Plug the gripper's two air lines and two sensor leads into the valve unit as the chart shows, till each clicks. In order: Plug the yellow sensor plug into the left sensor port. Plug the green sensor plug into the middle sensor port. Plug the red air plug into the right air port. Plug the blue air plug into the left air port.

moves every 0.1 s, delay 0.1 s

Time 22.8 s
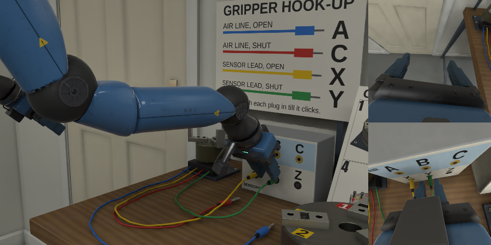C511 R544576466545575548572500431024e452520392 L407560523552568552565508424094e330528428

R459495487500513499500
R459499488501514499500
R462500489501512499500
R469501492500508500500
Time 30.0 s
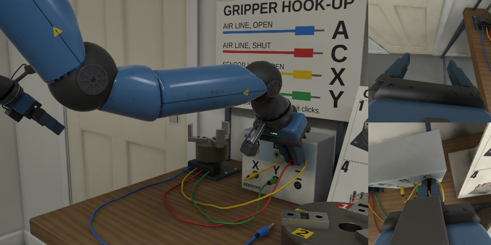C511 R558565459543576548573501432012e463514393 L407560522552567552565508424094e330528428

R510496510
R509497509
R507497507
R505498505
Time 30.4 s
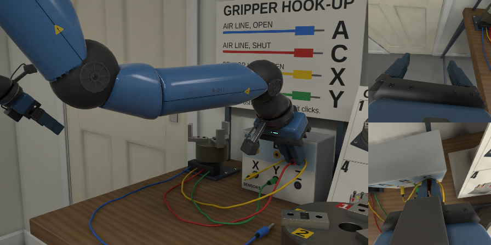C511 R558565459543577547573500432012e463514393 L407560522552567552565508424094e330528428

R504498504
R502498502
R500498501
R500499501
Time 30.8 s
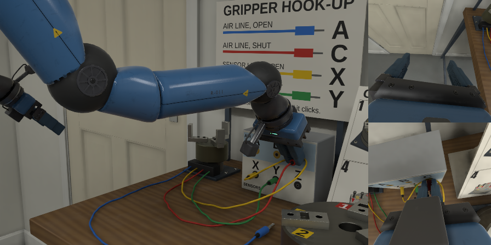C511 R558566459544576548573500432012e462516392 L407560523552568552565508424094e330528428

hold
hold
R496499496
R491499491
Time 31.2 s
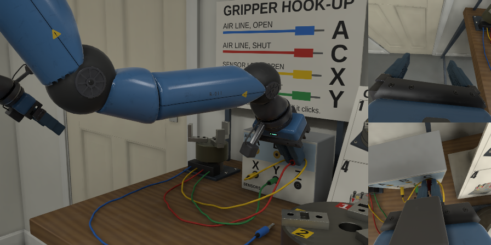C511 R558565459545575548573500432012e461516392 L407560523552568552565508424094e330528428

R487499487
R483499482499500501500
R480498479495500505500
R482496480491500508500
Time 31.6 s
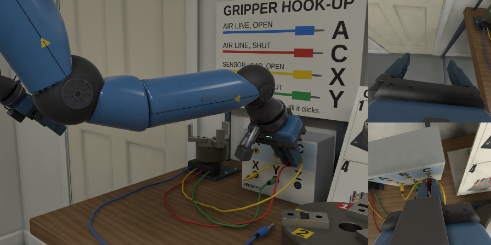C511 R553566454545576548573500432012e455520388 L407560523552568552565508424094e330528428

R485500484489500510500
R487504486487500512500
R488505487486500513500
R488504487486500513500
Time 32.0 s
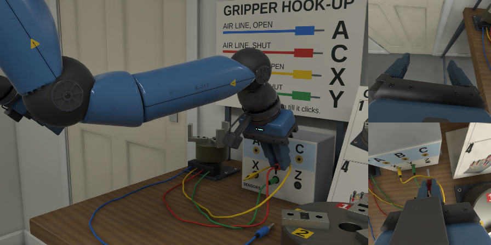C511 R546565446532588534573500432012e457518389 L407560523552568552565508424094e330528428

R489503488487500513500
R491502490487500512500
R493501493489500510500
R496501495491500508500
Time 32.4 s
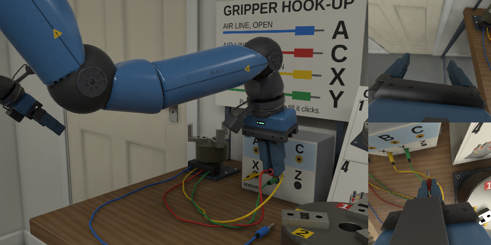C511 R542567442516597518573500432012e463515393 L407560523552568552565508424094e330528428

R498501498495500505500
hold
hold
hold
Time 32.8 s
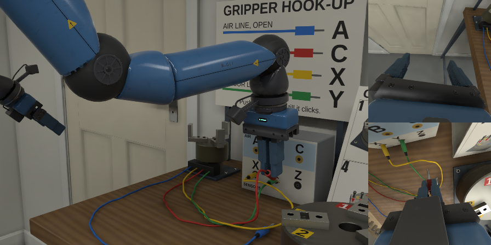C511 R541567441508599510573501432012e466512396 L407560523552568552565508424094e330528428

hold
hold
hold
R502498501501500499500
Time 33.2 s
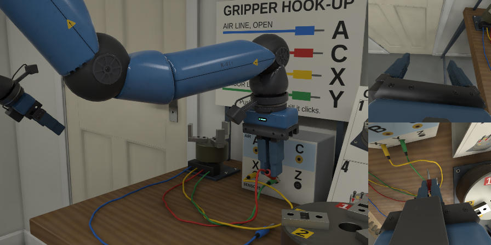C511 R541567441508599510573500432012e466512396 L407560523552568552565508424094e330528428

R503496503503500497500
R505494506507500493500
R507494508511500489500
R509495510513500488500
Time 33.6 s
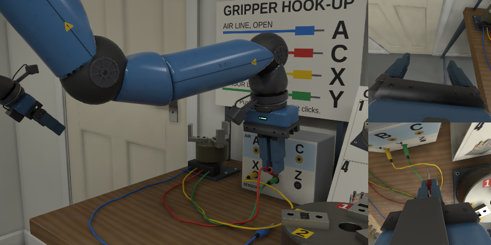C511 R542566443514598515573500432012e465513394 L407560523552568552565508424094e330528428

R511496512514500487500
R513498514514500487500
R514500515513500488500
R513502514511500490500
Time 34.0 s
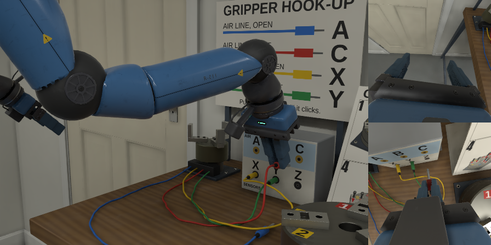C511 R547564448532588534573500432012e458518390 L407560523552568552565508424094e330528428

R511503511508500492500
R506502506505500496500
hold
hold
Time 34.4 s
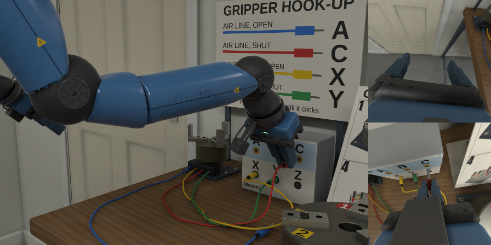C511 R552565453542579545573500432012e457519389 L407560523552568552565508424094e330528428

hold
R501500501500500499500
R502500503
R503500504
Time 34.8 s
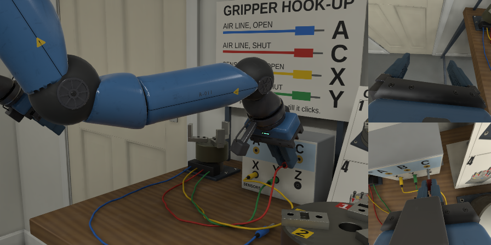C511 R552565453542579545573500432012e457519389 L407560523552568552565508424094e330528428

R504500504
R503500504
R503500504
R504500505
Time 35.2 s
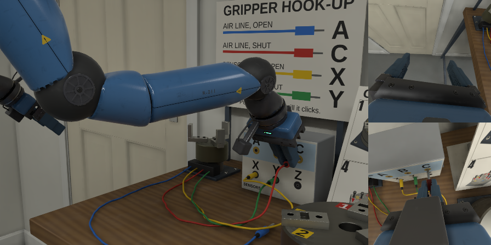C511 R554565455542579545573500432012e459517390 L407560523552568552565508424094e330528428

R505500505
R504500504
R504500504
R505500505
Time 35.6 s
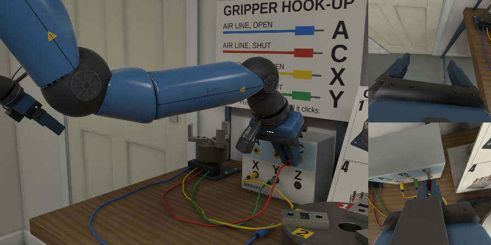C511 R555565456542579545573500432012e460516391 L407560523552568552565508424094e330528428

R506501506
R506500506
R506500506
R507500507
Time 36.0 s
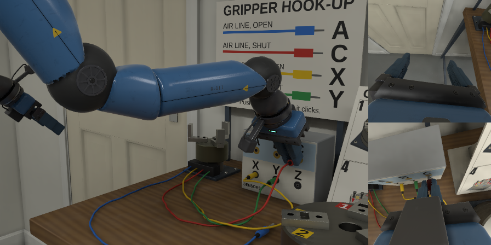C511 R556565458542579545573500432012e462515393 L407560523552568552565508424094e330528428

R508499508
R509499509
R511499511
R510498511
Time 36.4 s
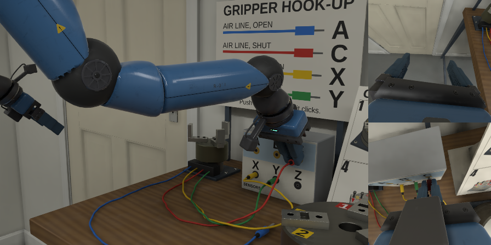C511 R557565459541580544573500432012e464514394 L407560522552568552565508424094e330528428

R508497509
R508497508
R509497508
R507497507
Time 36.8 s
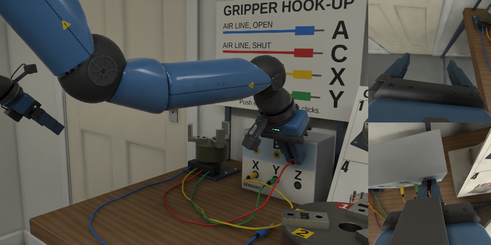C511 R558565460541580544573500432012e466512395 L406560522552567552565508424094e330528428

R505498505
R504498504
R502498502
R501499501
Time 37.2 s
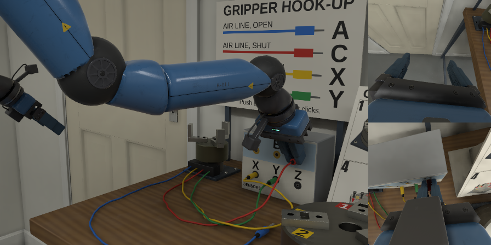C511 R558565460541580544573500432012e465513395 L407560523552568552565508424094e330528428

R499499499
hold
R498499499
hold
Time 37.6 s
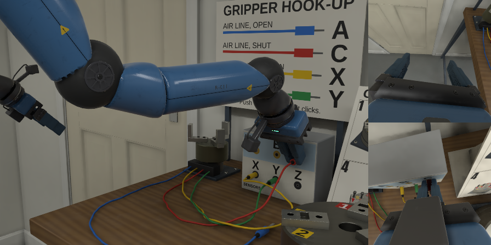C511 R558566460542579545573500432012e464514394 L407560523552568552565508424094e330528428

hold
R499499499
hold
hold
hold
R499499499500500500514
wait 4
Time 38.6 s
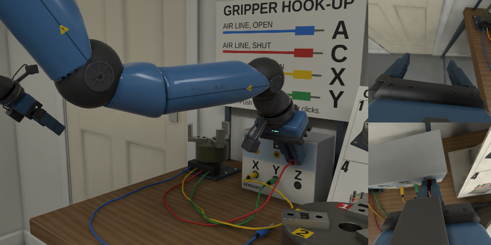C511 R558566460542579545573500432012e464514394 L407560523552568552565508424094e330528428

hold
R499498499
R495491494
R489485487
